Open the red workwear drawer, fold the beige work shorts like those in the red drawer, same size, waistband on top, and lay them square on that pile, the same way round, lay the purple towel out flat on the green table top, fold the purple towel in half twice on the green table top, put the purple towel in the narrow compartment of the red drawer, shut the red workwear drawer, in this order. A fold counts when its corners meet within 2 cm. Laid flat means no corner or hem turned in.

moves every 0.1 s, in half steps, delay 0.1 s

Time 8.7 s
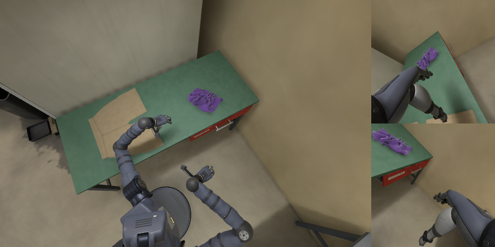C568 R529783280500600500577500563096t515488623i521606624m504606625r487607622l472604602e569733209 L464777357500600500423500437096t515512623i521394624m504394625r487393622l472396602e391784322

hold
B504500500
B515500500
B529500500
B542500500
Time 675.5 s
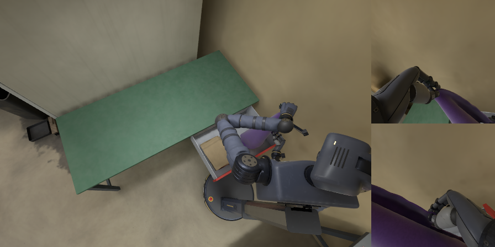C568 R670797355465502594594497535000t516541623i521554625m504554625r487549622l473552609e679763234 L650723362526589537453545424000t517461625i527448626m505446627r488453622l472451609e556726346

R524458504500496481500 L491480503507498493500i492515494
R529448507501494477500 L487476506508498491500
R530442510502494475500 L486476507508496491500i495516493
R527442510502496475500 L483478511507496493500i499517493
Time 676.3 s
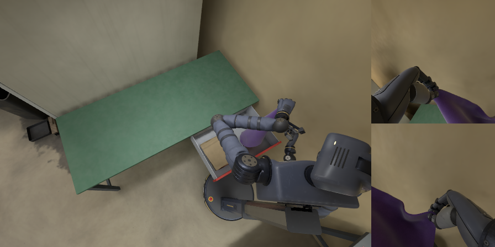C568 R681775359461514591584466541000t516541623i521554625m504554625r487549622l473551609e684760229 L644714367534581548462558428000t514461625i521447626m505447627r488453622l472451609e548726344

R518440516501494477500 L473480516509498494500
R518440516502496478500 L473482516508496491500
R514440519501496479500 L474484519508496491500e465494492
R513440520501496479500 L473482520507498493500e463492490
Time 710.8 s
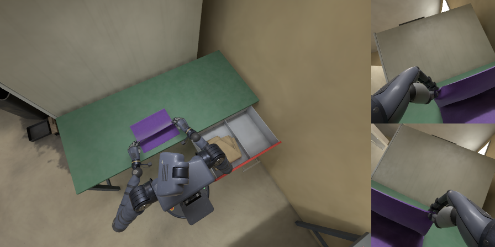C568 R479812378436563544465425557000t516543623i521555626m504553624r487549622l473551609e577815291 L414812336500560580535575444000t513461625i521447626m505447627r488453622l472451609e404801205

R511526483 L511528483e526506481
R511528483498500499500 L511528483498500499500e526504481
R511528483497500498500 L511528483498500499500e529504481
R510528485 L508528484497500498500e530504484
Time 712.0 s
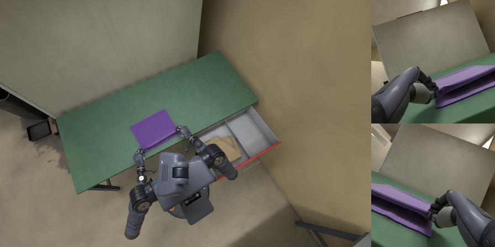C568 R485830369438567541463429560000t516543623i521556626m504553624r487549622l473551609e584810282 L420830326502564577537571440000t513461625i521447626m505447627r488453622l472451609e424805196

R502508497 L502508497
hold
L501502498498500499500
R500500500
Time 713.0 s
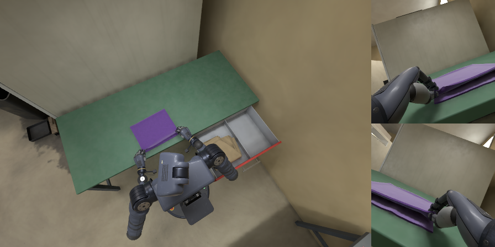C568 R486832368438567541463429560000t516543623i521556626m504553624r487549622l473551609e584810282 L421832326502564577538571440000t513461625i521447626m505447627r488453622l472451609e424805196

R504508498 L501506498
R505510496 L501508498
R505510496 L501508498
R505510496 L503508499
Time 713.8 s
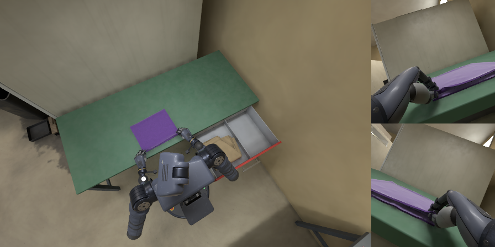C568 R487835367438567541462429560000t516543623i521556626m504553625r487549622l473551609e584809281 L421835326502564577538571440000t513461625i521447626m505447627r488453622l472451609e425805196

hold
R502500501
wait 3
R500498500t501512495i499491497m500497499r500502500l499503500 L498498499t504479492i499512495m500507496r500498500l500498500
R501496498t500498499i500500499m500505500r500508500l499507500 L499496497t502496497i500497499m499497498r500492500l499491501
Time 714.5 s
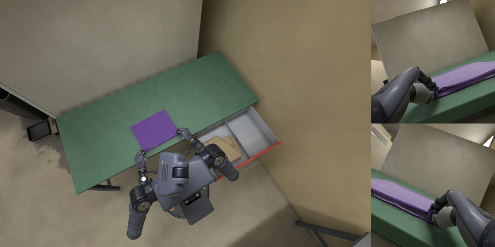C568 R487836367438567541462429560000t516543623i521556626m504553625r487549622l473551609e585809281 L421835326502564577538571440000t513461625i521447626m504446627r488453622l472450609e425805196

R502494497t499493501i500502500m500505501r500508500 L500496496t502499499i500498499m500499498r500492500l500494500
R506494494t500485501i500509499m500512500r500510500l500513500 L503496492t502509500i500488500m500491499r500487500l500489500
R507494493t500490502i500506500m500505501l501507500 L504494491t502506500i500495499m500496499r500494500l500495500
R507496490t500489501i500509500m500508500r500510500l501511500 L502494489t501513500i500489499m500489500r500491499l500492500
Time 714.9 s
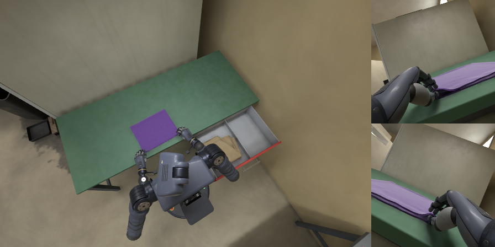C568 R488834366438567541462429560017t515531624i521563625m504563625r487561622l472564609e586808280 L422834324502564577538570440013t515466624i521438626m504439625r488441622l472439609e425804195

R508496488t500496500i500503500m500503500r500506500l500505500 L503496488t500504500i500498500m500497500r500496500l501495500
R509494487t500493500i500506500m500507500r500508500l500508500 L505494484t500508500i500492500m500492500r500490500l500491500
R511494486t500496500i500502500m500502500r500503500l500503500 L506492483t500503500i500497500m500497500r500494500l501493500
R513492484t500493500i500506500m500506500r500506500l500506500 L506492480t500507500i500493500m500493500r500492500l500491500
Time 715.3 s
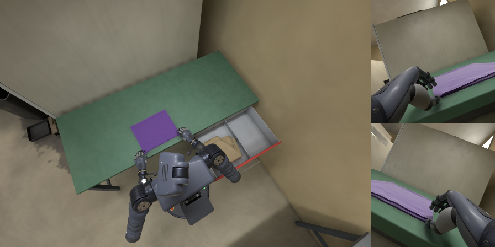C568 R490833363438567541462429560029t515524625i521569625m504569625r487569622l472572610e587806277 L423832321502564577538571440028t515475624i521431625m504431625r488431622l472430610e424802192

R514490483t500497500i500503500m500503500r500503500l500503500 L507492478t500503500i500497500m500497500r500497500l500496500
R515488481t500495500i500505500m500505500r500505500l500505500 L505488477t500506500i500495500m500495500r500494500l500495500
R515482481t500497500 L505482477t500504500r500497500
R514478483t500496500i500505500m500505500r500505500l500504500 L507478478t500505500i500495500m500495500r500495500l500495500
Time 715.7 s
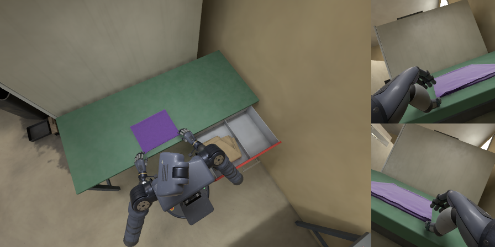C568 R493830359438567541463429560040t515519624i521574625m504574625r487575622l472577610e590803273 L424830316502564577538570440040t515480624i521426625m504426625r488425622l472423610e423797188

R511474486i500503500m500503500r500503500 L508474481
R509472489t500497500i500503500m500503500r500503500l500503500 L504472486t500503500i500497500m500497500r500497500l500497500
R507474493 L501474491
R503478495 L502478494
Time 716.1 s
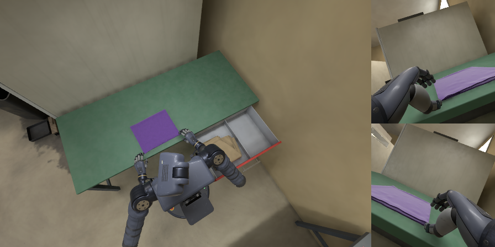C568 R495825357438567541462429560047t515516624i521578625m504578625r487578622l472580610e593799270 L425824313502564577538570440047t515484624i521422625m504422625r488422622l472420610e423794184

R502484497 L502484497
L501492498
hold
hold
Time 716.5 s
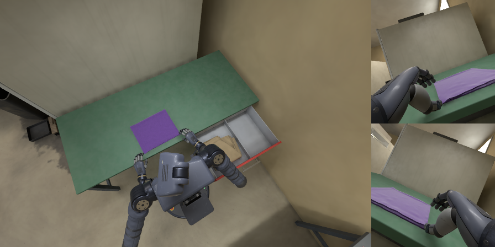C568 R495823356438567541462429560047t515516624i521578625m504578625r487579622l472581610e593799270 L425822312502564577538570440047t515484624i521422625m504422625r488422622l472419610e424793183

hold
R493498503499500497500 L499500502499502502500
R488496507500496496500 L499498502498504503500
R477494514500492493500 L498496503495508504500
R465494520499488490500 L497496508491512506500
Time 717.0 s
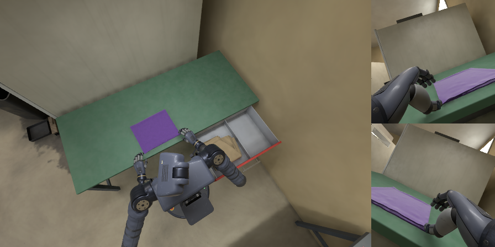C568 R493822358439569539458430559047t515516624i521578625m504578625r487579622l472581610e593801274 L425822313503566575534570437047t515484624i521422625m504422625r488422622l472419610e421792183

R449490527499482487500 L495494511489518510500
R439490532498478484500 L495494511486522510500
R435490534499478483500 L495496511485524512500
R433490533500476481500 L497496512484524514500
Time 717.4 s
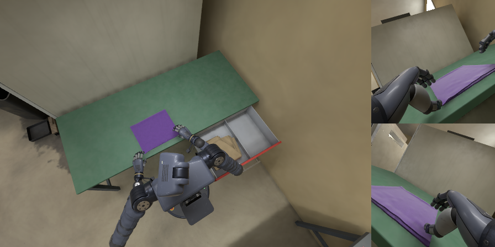C568 R481821364442576530443436552047t515516624i521578625m504578625r487579622l472581610e591808296 L424821315509573568519566427047t515484624i521422625m504422625r488422622l472419610e401785190

R433490530499476480500 L499496513484524514500
R431492529499476480500 L499496513482524512500
R430492526500474481500 L496496514482524512500
R432494525500474481500 L496496514482526512500
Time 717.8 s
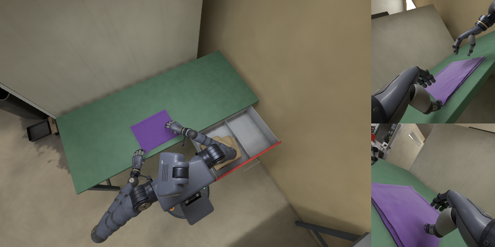C568 R466819370449584520426446540047t515516624i521578625m504578625r487579622l472581610e582809325 L424820317512582556499557418047t515484624i521422625m504422625r488422622l472419610e381773202

R431494522499474480500 L499498513482526512500
R428494520499474480500 L499498513482526512500i500501500
R427496517499474480500 L499496516484526514500
R427498513500474481500 L498496518484526514500e472474546
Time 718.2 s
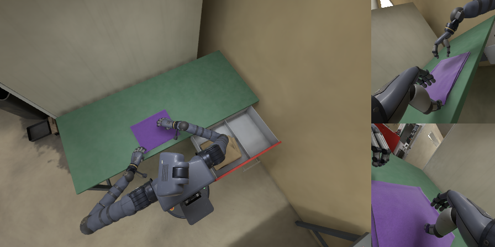C568 R452819374460591511412459525047t515516624i521578625m504578625r487579622l472581610e567805347 L424821320513589543477545414047t515484624i521422625m504422625r488422622l472419610e372764213

R427498510504474483500 L499498516485528512500e478480545
R427498505504474486500 L502500518485530512500e477482550
R428500504506474487500 L504500519486530510500e480484554
R427502503506474487500 L505500522486530510500
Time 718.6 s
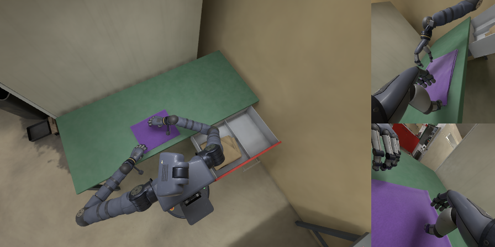C568 R436819375470595507405469506047t515516624i521578625m504578625r487579622l472581610e550800358 L424821323512595530456532416047t515484624i521423625m504422625r488422622l472419610e367760224

R425506502506474487500 L506502523486528510500
R426506500508474488500 L507504522486528510500
R427508498508474488500 L507506522486530510500
R428510496506474487500 L507508522485530512500
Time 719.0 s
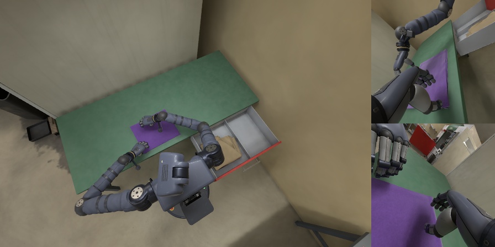C568 R421821376478597506403479486047t515516624i521578625m504578625r487579622l472581610e531793363 L425822327510598518436520425047t515484624i521423625m504422625r488422622l472419610e364759236

R432512494507474485500 L507510519485530512500
R435514494507474485500 L507512514486530510500
R439516494508476488500 L505512510486530510500
R445518493508476488500 L505516508486526510500
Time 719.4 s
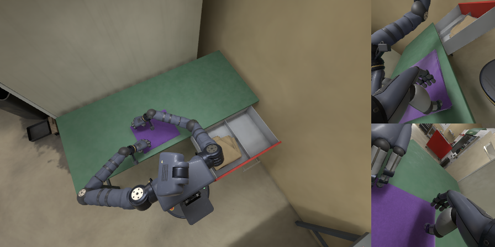C568 R407824374487599508406491466047t515516624i521578625m504578625r487579622l472581610e511786363 L426825330504600505420507440047t515484624i521423625m504422625r488422622l472419610e364760249

R457522493507480490500 L503520507491518506500
R471526493504486493500 L502524501496508502500
R483522496502492497500e472484491 L501520498
R489514498501496498500e484484499 L500512500
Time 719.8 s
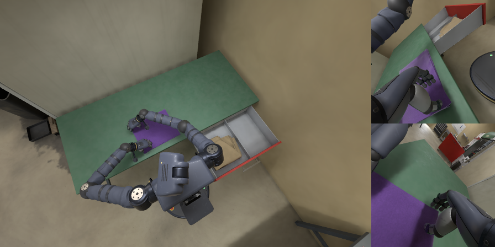C568 R400829373492599509411497455047t515516624i521578625m504578625r487579622l472581610e499780359 L426829331502600501415502447047t515484624i521423625m504422625r488422622l472419610e365762254

Le500496504
L500502500
hold
hold
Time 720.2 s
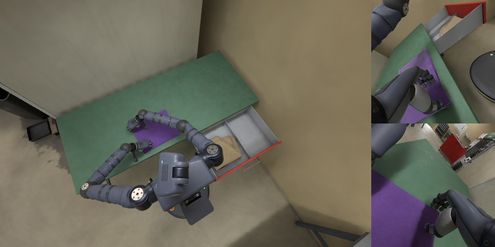C568 R399830373492599509411498455047t515516624i521578625m504578625r487579622l472581610e498779359 L426830331502600501415502447047t515484624i521423625m504422625r488422622l472419610e365762254

R500500500
R500502500e501494503 L500502500
R499504502e501490506 L500504500
R501506503e498490506 L499506502
R501508503e499494502 L499508502
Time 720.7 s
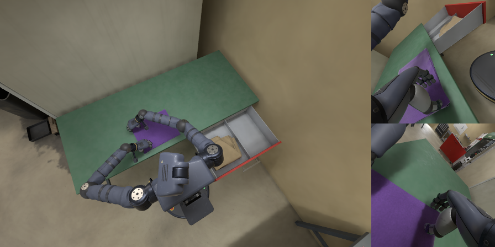C568 R399831373493599510411498455047t515516624i521578625m504578625r487579622l472581610e498778360 L426831331502600501415502447047t515484624i521423625m504422625r488422622l472419610e365762254

R500508504e497494501 L499508502
R498510503e496494502 L499510502
R498510503e496494502 L497510501
R500510504e496494500 L497510501
